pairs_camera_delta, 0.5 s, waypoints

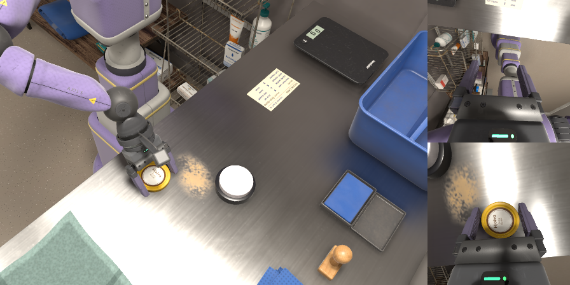R -112 73 763, 31 79 52, -70 56 -44, 66. L 99 -341 772, -8 55 83, -66 60 -46, 68. Camera 699, 8 -55 -83

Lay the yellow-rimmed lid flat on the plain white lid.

R: position x=+1 y=-7 z=-9 rotation rx=-0.1 ry=+0.0 rz=+0.0 grip=-6 | L: position x=+0 y=+0 z=+0 rotation rx=-0.1 ry=+0.0 rz=+0.0
